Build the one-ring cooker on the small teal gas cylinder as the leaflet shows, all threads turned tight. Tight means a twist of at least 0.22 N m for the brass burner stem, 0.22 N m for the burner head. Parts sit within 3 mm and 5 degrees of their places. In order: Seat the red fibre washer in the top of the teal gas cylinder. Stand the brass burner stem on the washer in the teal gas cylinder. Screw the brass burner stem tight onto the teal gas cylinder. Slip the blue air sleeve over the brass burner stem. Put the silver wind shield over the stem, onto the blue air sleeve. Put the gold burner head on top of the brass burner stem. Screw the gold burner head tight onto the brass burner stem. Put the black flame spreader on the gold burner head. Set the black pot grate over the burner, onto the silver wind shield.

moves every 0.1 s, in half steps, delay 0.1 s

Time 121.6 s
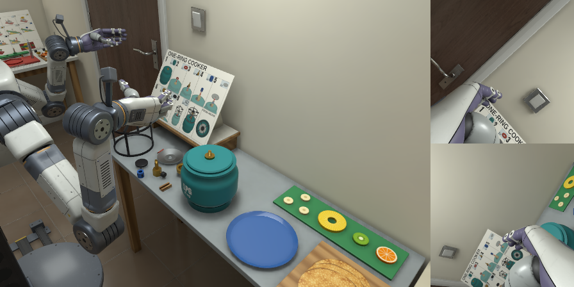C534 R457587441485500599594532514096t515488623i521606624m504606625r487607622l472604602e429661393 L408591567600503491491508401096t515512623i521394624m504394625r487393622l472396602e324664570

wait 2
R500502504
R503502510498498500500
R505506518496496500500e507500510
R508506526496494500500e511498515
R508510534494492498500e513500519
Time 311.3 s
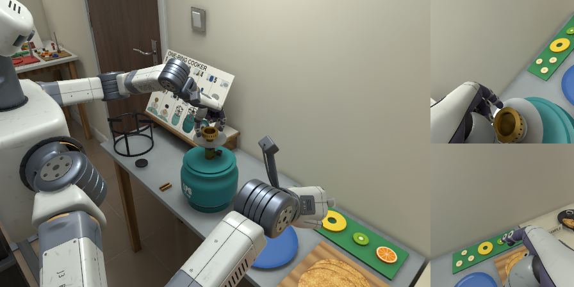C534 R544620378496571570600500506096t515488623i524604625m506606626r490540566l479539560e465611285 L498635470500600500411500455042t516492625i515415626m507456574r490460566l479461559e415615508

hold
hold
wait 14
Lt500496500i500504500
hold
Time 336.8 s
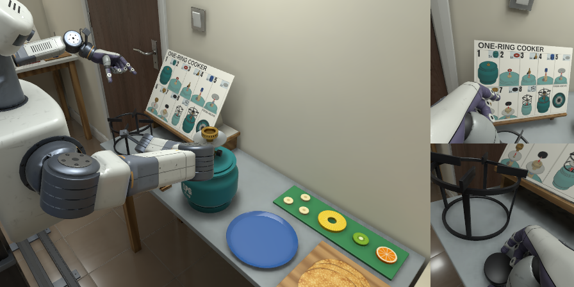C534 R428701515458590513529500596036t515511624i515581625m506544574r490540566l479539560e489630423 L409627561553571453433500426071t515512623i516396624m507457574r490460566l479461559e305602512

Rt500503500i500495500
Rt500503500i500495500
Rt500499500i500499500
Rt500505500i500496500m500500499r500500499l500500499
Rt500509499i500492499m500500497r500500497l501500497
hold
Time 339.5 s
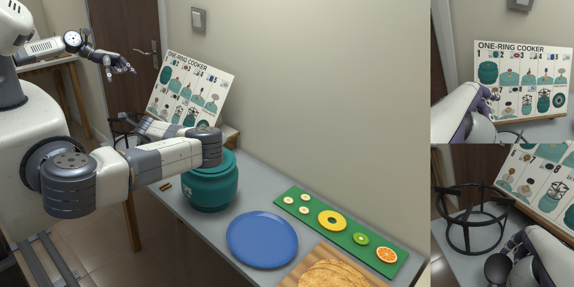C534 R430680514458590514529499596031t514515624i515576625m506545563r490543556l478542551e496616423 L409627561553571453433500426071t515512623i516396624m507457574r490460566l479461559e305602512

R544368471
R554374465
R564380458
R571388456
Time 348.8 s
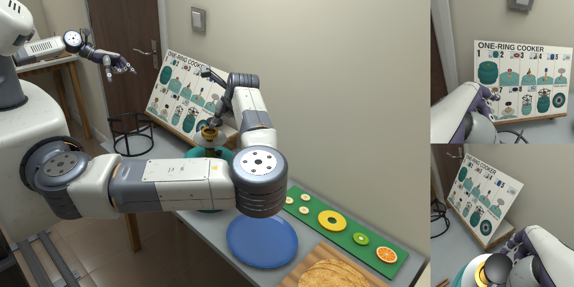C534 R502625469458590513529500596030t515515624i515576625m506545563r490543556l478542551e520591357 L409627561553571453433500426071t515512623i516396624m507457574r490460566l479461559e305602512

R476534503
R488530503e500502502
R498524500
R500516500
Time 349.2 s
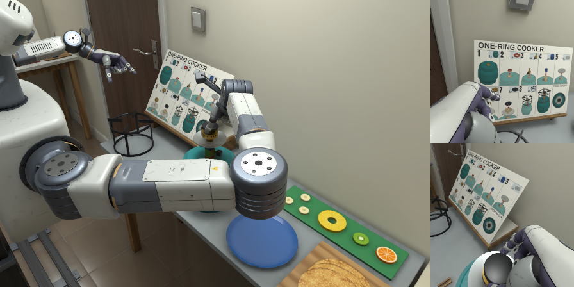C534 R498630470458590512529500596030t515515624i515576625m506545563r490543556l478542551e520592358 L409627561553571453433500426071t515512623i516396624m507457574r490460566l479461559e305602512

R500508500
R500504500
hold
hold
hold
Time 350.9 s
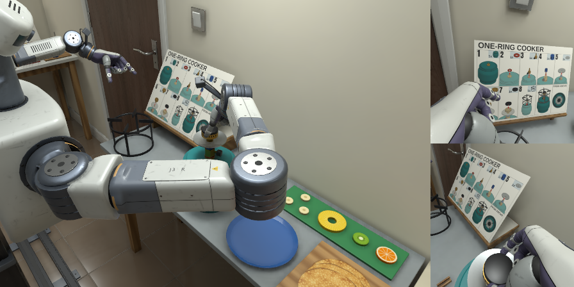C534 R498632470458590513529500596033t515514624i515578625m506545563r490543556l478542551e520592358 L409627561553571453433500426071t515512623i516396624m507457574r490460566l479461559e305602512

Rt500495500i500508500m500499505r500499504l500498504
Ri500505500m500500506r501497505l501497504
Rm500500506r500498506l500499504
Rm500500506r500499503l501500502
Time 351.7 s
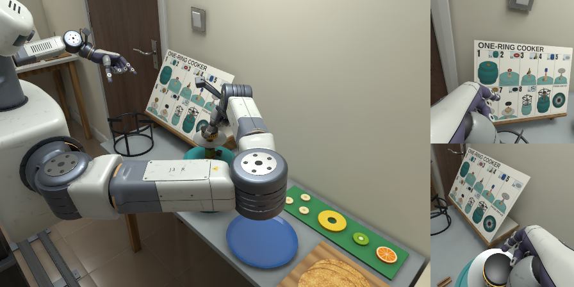C534 R498632470458590512529500596042t515508624i515586625m506544573r490540564l479539557e520592358 L409627561553571453433500426071t515512623i516396624m507457574r490460566l479461559e305602512

R514450495r500500502
R518446493l500500502
R514462495
hold
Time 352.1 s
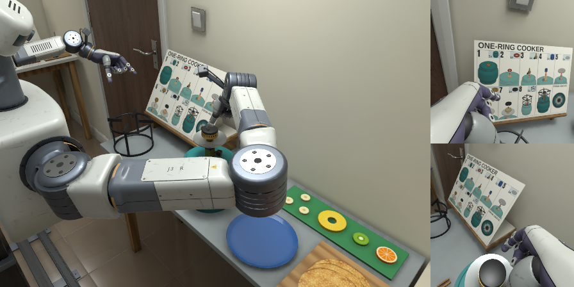C534 R501623469458590513529500596042t515508624i515586625m506544574r490540566l478539559e520590357 L409627561553571453433500426071t515512623i516396624m507457574r490460566l479461559e305602512

hold
Rl501500500
hold
hold
R500500500
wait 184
Li501498500m499500504
Li504498500m498495522
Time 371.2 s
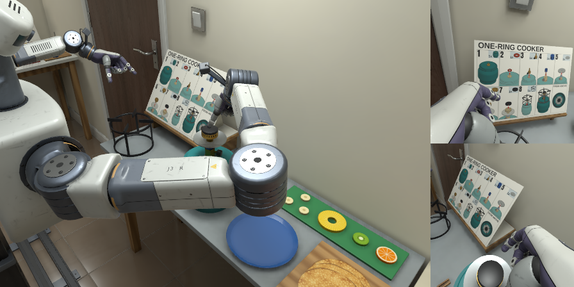C534 R501622469458590513529500596042t515508624i515586625m506544574r490540566l479539560e520590357 L409627561553571453433500426071t515512623i516396624m507457574r490460566l479461559e305602512

Li506499500m498473543
Li506499500m501448543
Li504500500m502449525
Lm501466507
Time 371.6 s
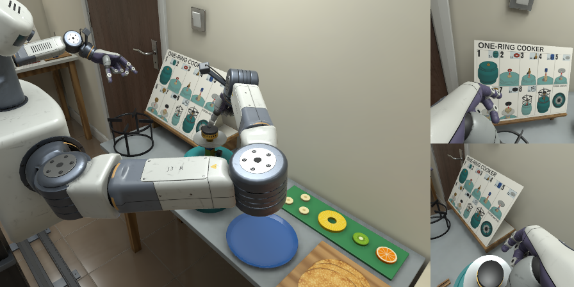C534 R501622469458590513529500596042t515508624i515586625m506544574r490540566l479539560e520590357 L409627561553571453433500426084t515512623i522394624m505431619r490460566l479461559e305602512

Lm500483500
hold
hold
Rt500498501i501503501m500500505 Lm500499500
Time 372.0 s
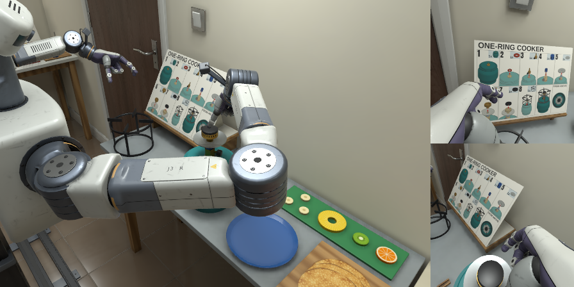C534 R501622469458590513529500596042t515508624i515586625m506544574r490540566l479539560e520590357 L409627561553571453433500426096t515512623i524394624m506395625r490460566l479461559e305602512

Rt500492501i503510501m499505523
Rt500485500i506515500m498528544
Rt500484498i506515498m498554543
Rt500489498i505509498m499551525
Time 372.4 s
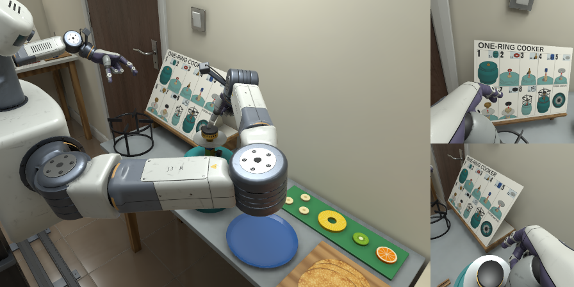C534 R501622469458590513529500596059t515499625i518597626m505550601r490540566l479539560e520590357 L409627561553571453433500426096t515512623i524394624m506394625r490460566l479461559e305602512

Rm503535506
Rm502515500
hold
R496496502t500505501i500495501m501494499 L498498502502502500500t500495501i500508501m500506500
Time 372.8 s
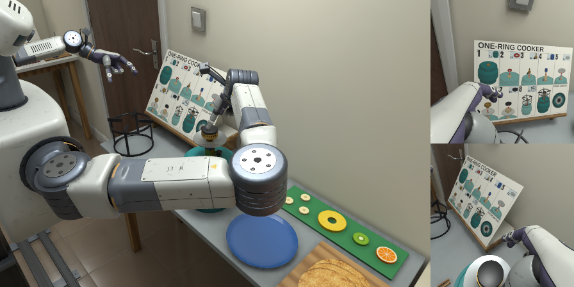C534 R501622469458590513529500596096t515488623i523605624m506604626r490540566l479539560e520590357 L409627561553571453433500426096t515512623i524394624m506394625r490460566l479461559e305602512

R483478513t500511501i500488501m500489500 L490498505508508502500t500489501i500516501m500512500
R464458530500498498500t500515501i500487501m500488500 L481496509516516501500t500486501i500515501m500512500
R433458554507488488500t500512500i501489500m500488500 L475498510526526500500t500487500i500512500m500512500
R408472574515478479500t500511500i501490500m500488500e494466574 L473500512534536500500t500488500i500512500m500512500
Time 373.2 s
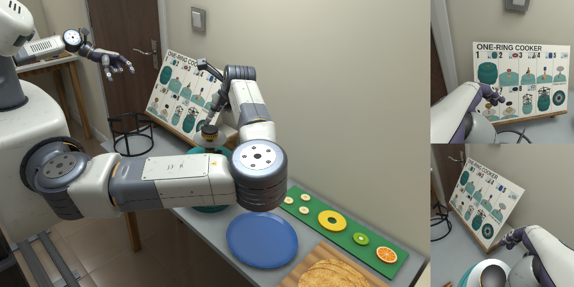C534 R498619471458590513528500596080t515499625i523594626m506595625r490540566l479539560e520588360 L407627562550573454430503429080t515501624i524409625m506405625r490460566l479461559e305602512

R391494585521472475500t500513500i500490500m500488500 L473506512542542497500t500487500i500512500m500512500
R389508589524470472500t500513500i500490500m500488500 L473510512544546495500t500487500i500512500m500512500
R387522589527468474500t500511500i500489500m500488500 L471514510546546491500t500489500i500512500m500512500
R389530587527468474500t500509500i500488500m500489500 L472518508543548489500t500490500i500505500m500512500
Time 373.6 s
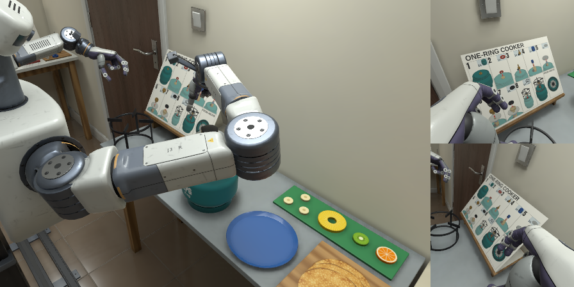C534 R480616486470594517512486598051t515515625i524581626m506580625r490540566l479539560e518583375 L401628564540583462415519451049t515486624i524424625m506420626r490460566l479461559e306604513

R391540585529468478500t500507500i500494500m500495500 L472524508543546485500t500493500i500504500m500505500e504508504
R395548582529470478500t500503500i500495500m500496500 L473530510541548482500t500497500m500504500
R399560580531470480500t500499500m500499500 L473538510541546478500
R403566580531470482500t500504499i500495499m500496499r500500499l500500499 L474544508539548476500t500493498i500505499m500506498r500500499l500500499
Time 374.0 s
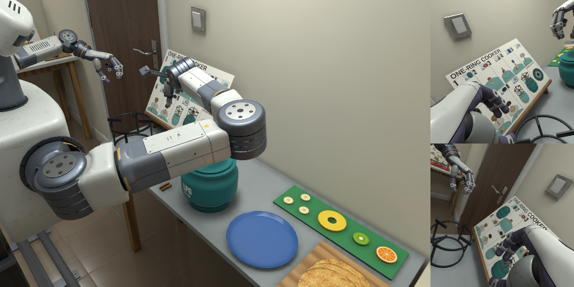C534 R460623502479594528488469594032t515524625i524571626m506570625r490540566l479539560e514586393 L396632566538589474407535486031t515476625i524431625m506430626r490460566l479461559e307606514

R408578578531470484500t500501500i500499500m500499500r500500501l500499500 L476554507536546472500t500496499i500502499m500502499r500499500l501500500
R414588573531472486500t500502500 L480564507534548470500t499500500i500499500m500499500l500500501
R424602567531474488500i500501500r500500501 L482580507530546468500t500503501r500500501l500500501
R435608560529474490500 L488588507526542470500
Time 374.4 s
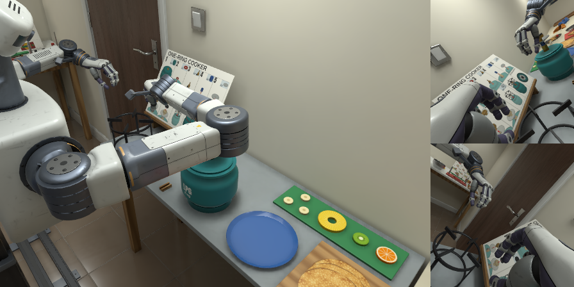C534 R442636517482589543466454582028t515525624i524568626m506568625r490540566l479539560e508599410 L392642568547587483417550524024t515472624i524433625m506433625r490459566l479461559e311615515

R451608549526478492500l500501500 L496590502520536473500
R466604536520482495500 L502584500517528479500
R479592523514490497500 L504574498511518487500
R489576515508494498500 L504560498506510494500
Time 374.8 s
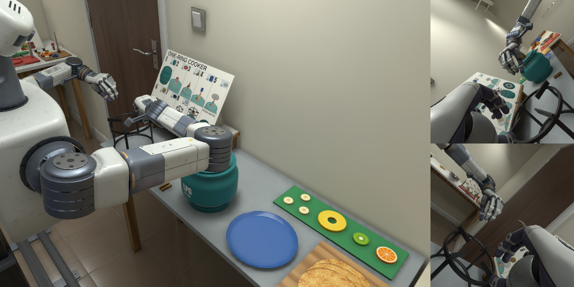C534 R431656527479582554452443567028t515525624i524568625m506568625r490540567l479539560e499617418 L391658569558579482436558550028t515475624i524432625m506432625r490460567l478461560e322629518

R494548508 L504538498
hold
hold
hold
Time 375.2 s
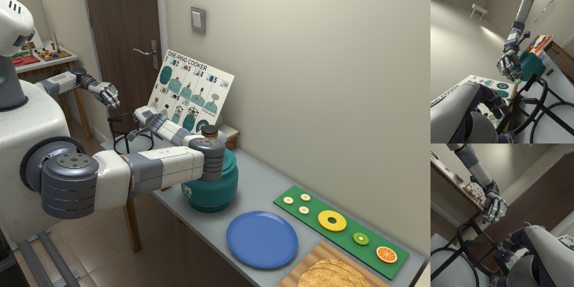C534 R430666529479580556450442564028t515525624i524568625m506568625r490540567l479539560e496625419 L392666569560578482440559554028t515475624i524432625m506432625r490460567l478461560e327633518

hold
hold
R494514508500502500500t500501500i500499500m500499500 L510514497t500497500i500501500m500501500r500500499e504500502
R489526519 L522528495500502500500t500492498i500503499m500503499r500500498l501500498
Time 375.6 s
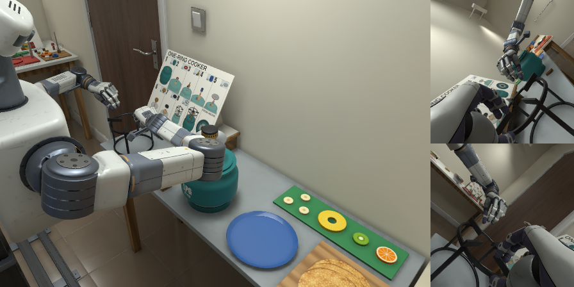C534 R430666529479580556450442564027t515525624i524568625m506568625r490540567l479539560e496625419 L392666569560578482440559554028t515475624i524432625m506432625r490460567l478461560e327633518

R485538525 L530540492t500497500i500501500m500501500r500500499l501500500
R488540529502502500500 L532542492t500502500
R489534525 L526536492r500500501l500500501
R491526519 L521526491
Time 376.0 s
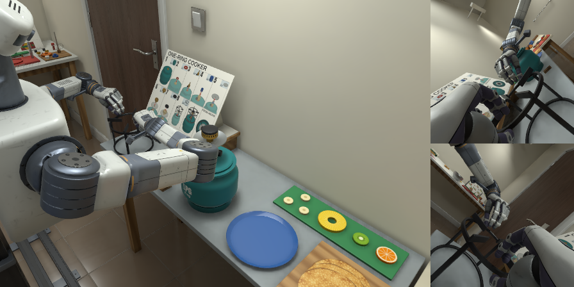C534 R427673534479580557451441564026t515526624i524567625m506567625r490540567l479539560e491629422 L397673567559578481440559555024t515472624i524433625m506433625r490460565l479461559e330635518

R495512510 L512514495
hold
hold
hold
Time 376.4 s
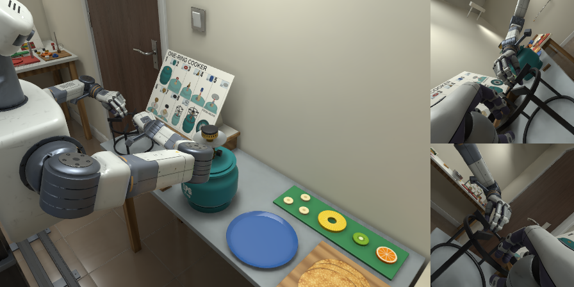C534 R426675536480579557451441564026t515526624i524567625m506567625r490540567l479539560e488631424 L399676566559578481440559555025t515473624i524433625m506433625r490460566l479461560e332637518

Rt500505500i500495500m500495500 Lt500496500i500504500m500504500
hold
Rt500505500i500495500m500495500 Li500505500m500504500
Rt500504500i500495500m500495500 Lt500497500i500505500m500504500
Rt500504500i500495500m500495500 Li500505500m500504500
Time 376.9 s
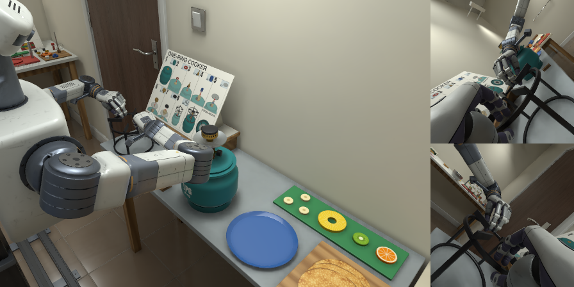C534 R426675536480579557451441564015t515532624i524562625m506562626r490540567l479539560e488631424 L399675566559578481440559555017t515470624i524438625m506437625r490460566l479461560e332637518

Rt500504500i500494500m500495500 Lt500497500i500505500m500504500
Rt499500500i500494500m500494500 Lt500497500i500505500m500504500
R500500500t500499500i500494500m500494500 Lt500497500i500505500m500504500
Rt500502500m500497500 Lt500502500i500505500m500504500
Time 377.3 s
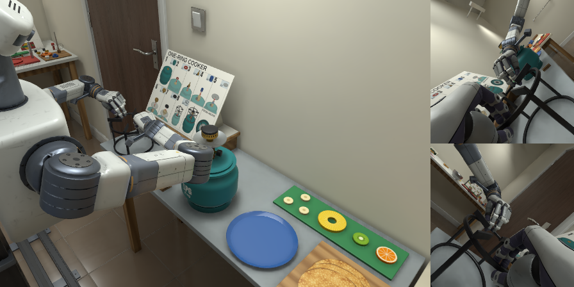C534 R427675536480579557451441564006t515533625i524554626m506555626r490540567l479539560e488632424 L399675566559578481440559555009t515467624i524444625m506442625r490460566l479461560e332637518

Rt500507498i499499499m500499498r500500499l500500499 Li500505500m500505500
Rr500500497l500500497 Lm500505500
Rt500507498i499499499m500497498 Lt500498500i499501500m500500499
Rt500505499r500500497l501500497 Lt500493499i499502499m500501499r500500498l500500499
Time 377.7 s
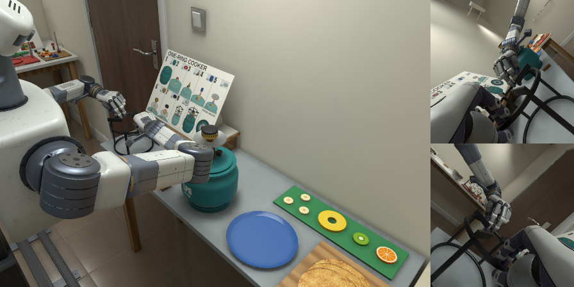C534 R427676536480579557451441564003t515536624i523552625m506555625r490540565l478539558e488632424 L399675566559578481440559555006t515469624i524449626m506447626r490460566l479461560e332637518

Rr500501498 Lt500492498i499502498m500502498r500500497l500500497
Rr500501498 Lt500495499i500502499m500503499r500500497
R500498500r500501498l500501499 Lt500497499r500500497l501500497
L500498498t500497499
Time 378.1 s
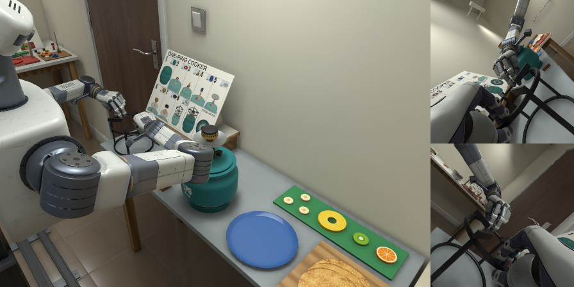C534 R427676536480579557451441564002t515535625i523551625m506554625r490541562l479540555e488632424 L399676567559578481440559555002t515466624i523451625m506446625r490460563l479461557e332637518

Lt500496499r500499498l500499498
Lr500499498
Lt501495499l500499499
hold
Lr500499499l500500499
Rt501506499 Lm500503499
hold
Ri500499500r500501499 Lt500494499i500501500
Rt501507498l500500499 Lr499500499
Li499502499
Lt501494498m499503498l500499499
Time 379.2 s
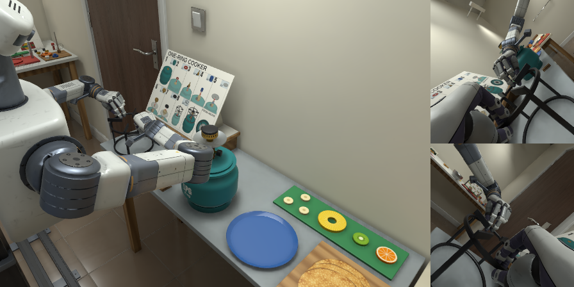C534 R427676536480579557451441564001t515536625i523551625m506554625r490542560l478540554e488631424 L399676566559578481440559555002t515466624i524451625m507447625r490458559l478460554e332637518

R500488498 L500488500t501493498
R500468498r500500499 L500470500i500501500r500499499
R502442498i500498499 L502442498
R504418494t500507498 L504418494m500504498
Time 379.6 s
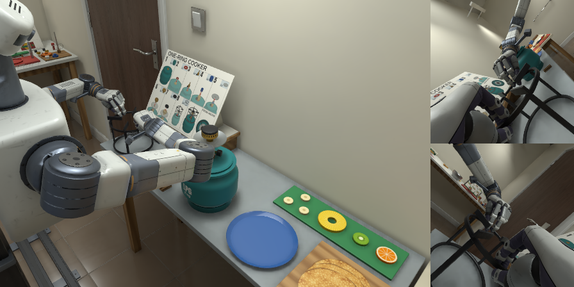C534 R427672536480579557451441564001t515536625i523551625m506554625r490542559l478540554e488630424 L399673567559578481440559555001t515466624i523451625m506447625r490458558l478459553e331637518

R511398489t500508498m500496499l500500499 L509396489e466462506
R517386483r499501499l500501499 L515386483e466458506
R523384477 L521384477e470460506
R528386470m499496498r500500499 L526386470e476466503
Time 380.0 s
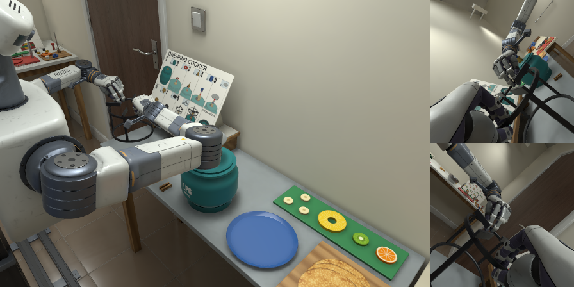C534 R429654534480579557451441564001t515536625i523550624m507553626r490542559l478541553e494619423 L401654564559578481440558555001t515466624i523451625m506447625r490457558l478459553e325631518

R534390466r500500499l501500499 L534390466e480466503
R542394459 L540394460e486468505
R549400453 L547400453e492474504
R553404449 L551404447e498478506
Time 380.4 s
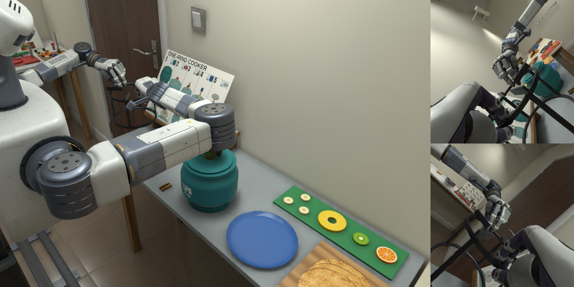C534 R436634528480579557451441564001t515536625i523550624m506553626r490542558l479541552e502600418 L408634558559579481440558555001t515465624i523451625m506447625r490457558l478459553e321624519

R559412442 L557410442e506484508
R562418438 L560416438e513488509
R568424434498498500500 L566424434e521496511
R572432432 L568432430e527494514
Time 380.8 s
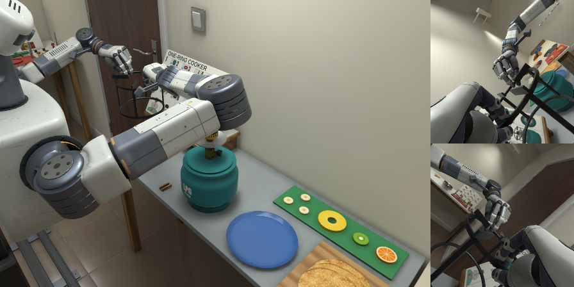C534 R447618517480579557451441564001t515536625i523550624m506553626r490542558l479541552e507578406 L419618547559578481440558555001t515465624i523451625m506447625r490457558l478459553e322621520

R574436429 L572438428
R574444425 L574444425
R580450423500500500500 L578450423500498498500
R581458421 L579456421
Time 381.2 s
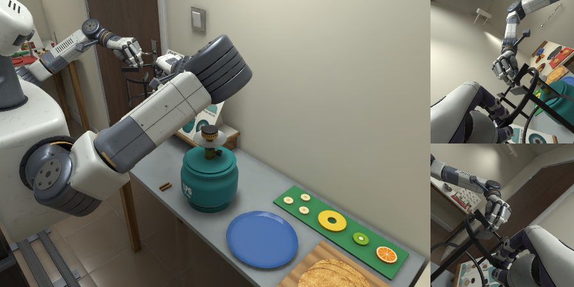C534 R461606504479579557451441564000t515536625i523550624m506553626r490542558l479541552e502554390 L433607534559578481440558555001t515465624i523451625m506447625r490457558l478459553e328620523

R581464421e497468414 L579462421e557498517
R581466421e499478416 L581466421e563496518
R583472419 L583472419e567494516
R585478417e501498418 L583476417e573494514
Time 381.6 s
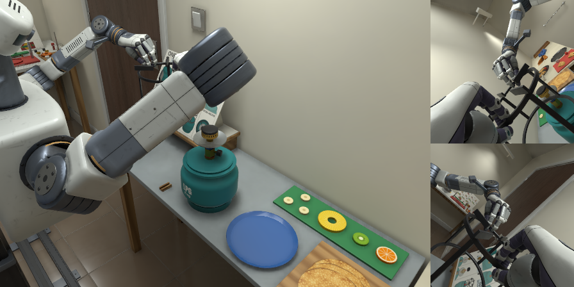C534 R476600489479579557451441564000t515536625i523550624m506554626r490542558l479541552e502547374 L448600519560578482440559554001t515465624i523451625m506447625r490457558l478459553e339620527

R585482417e503506422 L583482417e577494511
R585486417e507516423 L583486417e579494509
R585490417e511526423 L585490417e582492505
R585496417t502508497i499498499e519542423 L583494417e582490501
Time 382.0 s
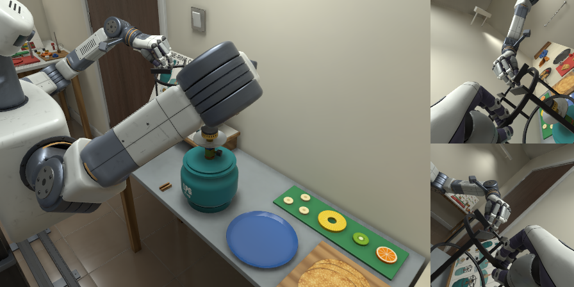C534 R492597474479579557451441564000t515537625i523550624m506554626r490542558l479541552e502547359 L464597504560578482440559554001t515465624i523451625m506447625r490457558l478459553e354619529

R581508419e522552429 L581508419i499502499m500503499l501500499
R578530423e522560439 L576530425
R562558436e523562455 L562558438
R544586457 L544586457
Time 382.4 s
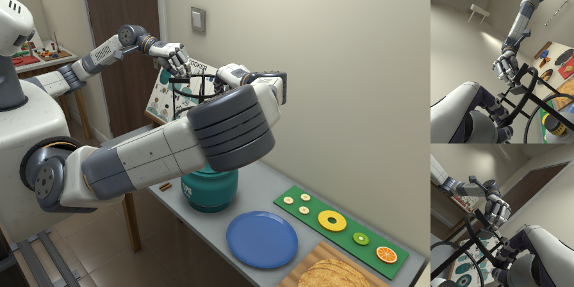C534 R508600459479579557451441564000t516537624i523550624m506554626r490542558l479541552e506556345 L479600489559578482440558554001t515465624i523451625m506447625r490457558l479459552e368618529

R523600477 L523600477
R508600492 L506602494
R500586498 L500588500
R498570500 L498572500
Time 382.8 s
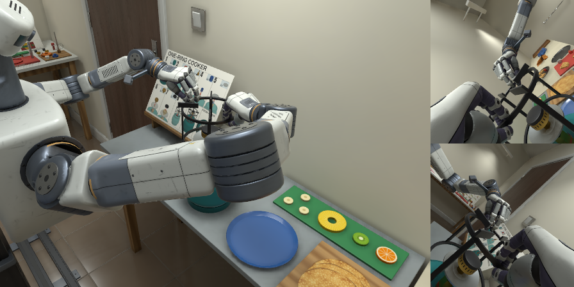C534 R512618455479579557451441564000t516537624i523550624m506553626r490542558l479541552e511567341 L484618485560578482440559554001t516465624i523451625m506447625r490457558l479459552e371627526

R498546500 L498546500
R500522498t500507498 L498524498
L498506500
R498498498
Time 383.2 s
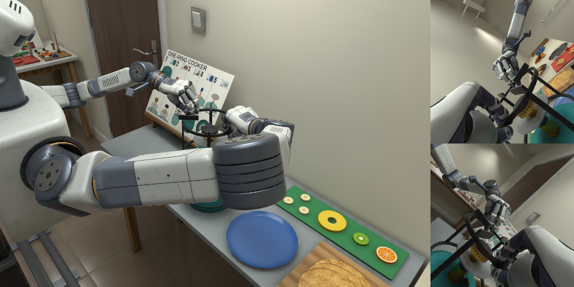C534 R512626455479579557451441564000t516537624i523550624m506553626r490542558l479541552e513572342 L484627485560578482440559554001t516465624i523451625m506447625r490457558l479459552e368633524

hold
hold
R500498500
R500502500 L498500500
R500508498504500498500 L500504500504500500500
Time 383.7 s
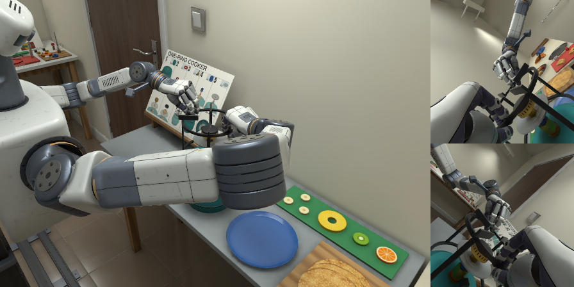C534 R512626455479580557451441564000t515537624i523550624m506553626r490542558l479541552e513572342 L484626485560578482440559554001t516465624i523451625m506447625r490457558l479459552e368633524

R500514496506502498500 L500510498506502498500
R500518496 L500514498
R500518496504502500500 L500516498
R498518498 L498516500502500500500
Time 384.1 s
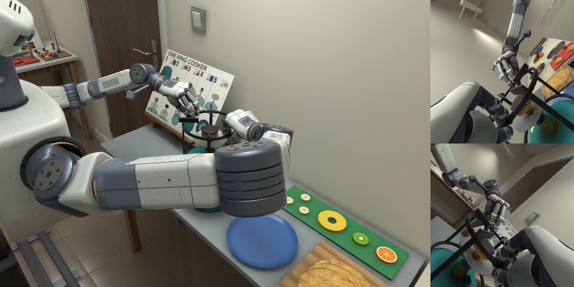C534 R512629454480578559451440563000t515537624i523550624m506553626r490542558l479541552e514575341 L484629485560578483441558556001t516465624i523451625m506447625r490457558l479459552e368634524

R498516500 L498516500
R500516500 L498518500
R500516500 L500516500
R500514498 L500514500
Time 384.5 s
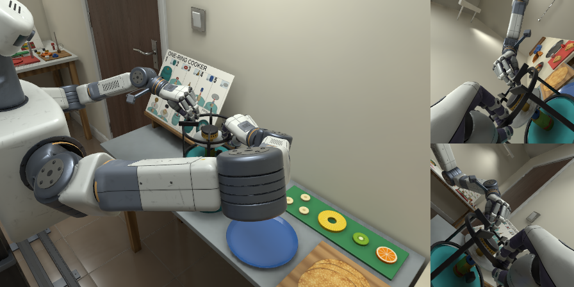C534 R512633454480578560451439562000t515537624i523550624m506553626r490542558l479541552e514577341 L484632485560578484441557557001t516465624i523451625m506447625r490457558l479459552e367635524

R500508498 L500510500e496500500
R498504498 Le496496502
L498500500
hold
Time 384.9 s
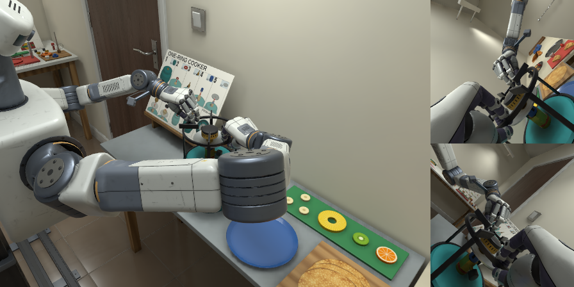C534 R512634454481578560451439562000t515538624i523550624m506553625r490542558l479541552e515578342 L484634485560578484441557557001t516465624i523451625m506447625r490457558l479459552e367636523

hold
R500500500t500504499m500498499 L500500500t500495499i500501500
Rt500501500i500499500m500499500 Lt500498500m500501500
Rt500499500i500501500m500501500 Lt500501500i500499500m500499500
Rt500497500i500503500m500503500 Lt500503500i500496500m500497500
Rt500495500i500506500m500505500 Lt500505500i500495500m500495500
Rt500484500i501518501m500517500r500498503l500499503 Lt500515500i500485500m500482500r500502503l500501503
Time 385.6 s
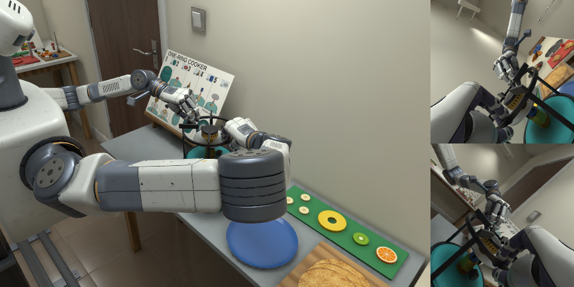C534 R512635454480578560451439562001t515537624i523551624m506555626r490542558l479541552e515579342 L484634485560578484441557557004t515467624i523450625m506446625r490457558l479459552e366635523

Rt500487500i501517501r500498504 Lt500510500i500483500m500484500r500501504
Rr500497504 Li500485501r500500504
Ri500505500r500498503l500500502 Lm500497500r500500504l501502503
Rr500500502 Li501497500r500500502l501502503
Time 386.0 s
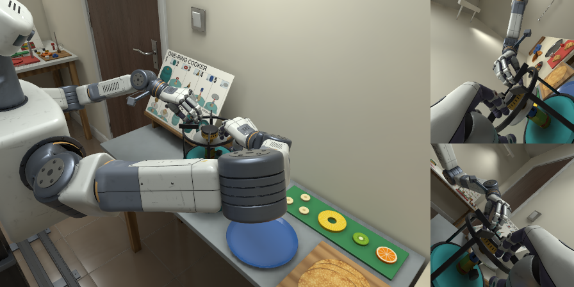C534 R512635454481578560451439562032t515523624i524569625m506571626r490540561l478540555e515578342 L484634485560578484441557557032t515478624i523432625m506429625r490459561l478460555e366635523

Rr500500502l500500502 Lr500500502l501501503
Lr500500502
Rr500500502l500500502
Lr500501501l500500501
Rr500501501 Lr500501501
Rr500501501l501499502
